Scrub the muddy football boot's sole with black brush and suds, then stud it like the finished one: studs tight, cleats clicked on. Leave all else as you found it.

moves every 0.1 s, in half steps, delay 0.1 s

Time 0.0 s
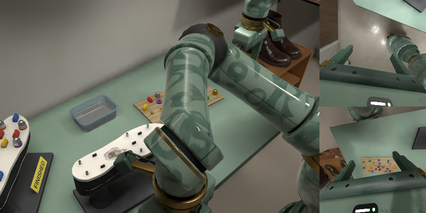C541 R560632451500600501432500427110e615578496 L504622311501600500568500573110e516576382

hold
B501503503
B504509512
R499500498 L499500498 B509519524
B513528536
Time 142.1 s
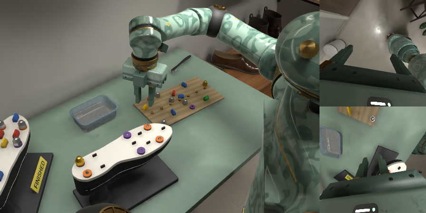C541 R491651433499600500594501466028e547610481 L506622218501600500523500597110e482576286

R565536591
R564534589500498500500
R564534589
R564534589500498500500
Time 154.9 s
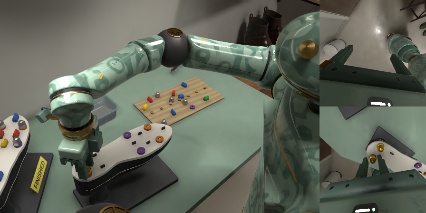C541 R455650368500600500496500600027e504599421 L506622217501600500523500597110e482576286

R500498500499386502500
R502500501500386500500
R500498500500386500500
R500498500499386502500
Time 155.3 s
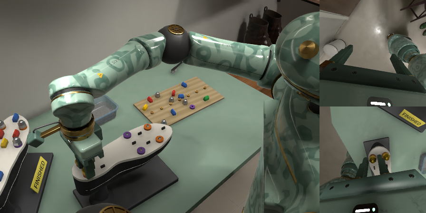C541 R455650368500600500423500564027e505596420 L506622217501600500523500597110e482576286

R502500501499386502500
R501500502499386502500
R502498501500386500500
R500498500500384500500
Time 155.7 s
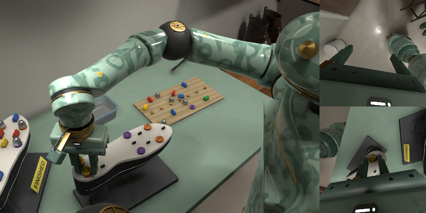C541 R455650368500600500401500487027e505593420 L506622217501600500523500597110e482576286

R500498500499386502500
R502500501499404502472
R502500501500480500500e499506502
R502500501501564498500
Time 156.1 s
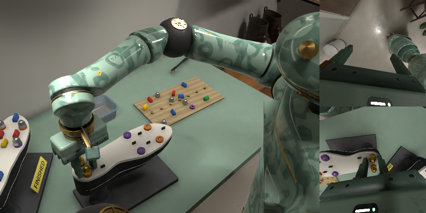C541 R455650368499600500434500425018e505592420 L506622217501600500523500597110e482576286

R502498501501606498500
R502498501501616498500
R502498501501614498500
R502498501498614499500
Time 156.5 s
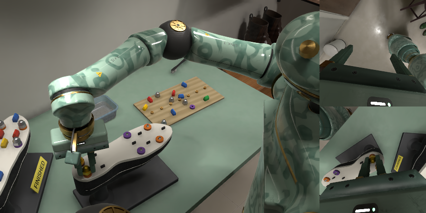C541 R455650368500600500401500489017e505594420 L506622217501600500523500597110e482576286

R500498500500616500500
R500498500501614498500e498518501
R500498500501614498500
R500498500498616499500
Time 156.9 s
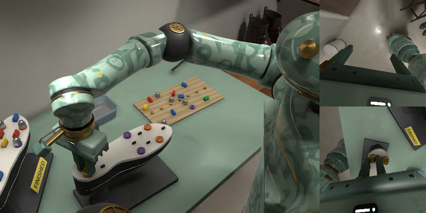C541 R455650368500600500425500566017e504597421 L506622217501600500523500597110e482576286

R500498500500616500500
R500498500501614498500
R500498500501614498500
R500498500500616500500
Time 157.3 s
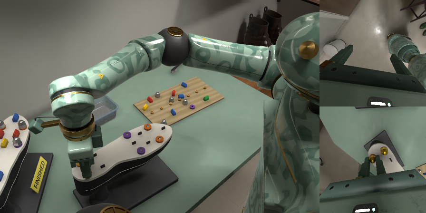C541 R455650368500600500499500600017e504599421 L506622217501600500523500597110e482576286

R500498500500614500500
R500498500500614500500
R500498500501614498500e500522500
R499498502501614498500
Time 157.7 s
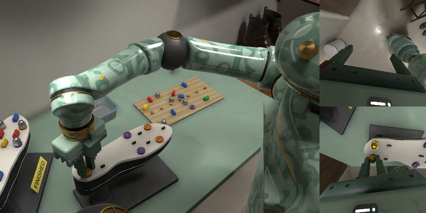C541 R455650368500600500573500568017e504603421 L506622217501600500523500597110e482576286

R499498502501616498500
R499498502500614500500
R502498501501614498500
R502498501501614498500
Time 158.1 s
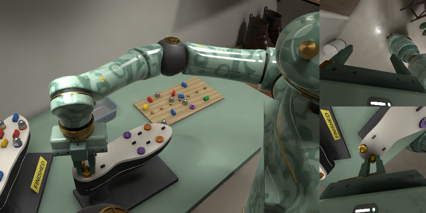C541 R455651368500600500600500491017e503606421 L506622217501600500523500597110e482576286

R502498501501614498500
R502498501501614498500
R502498501501606498500e500524494
R502498501501592498510
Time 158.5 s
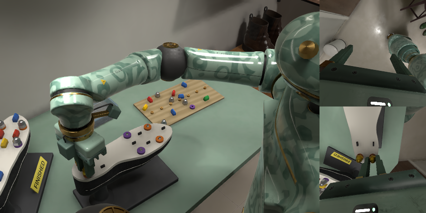C541 R455651368500600500561500421017e503610420 L506622217501600500523500597110e482576286

R502498501498556499500
R502500501498520499500
R502500501
hold
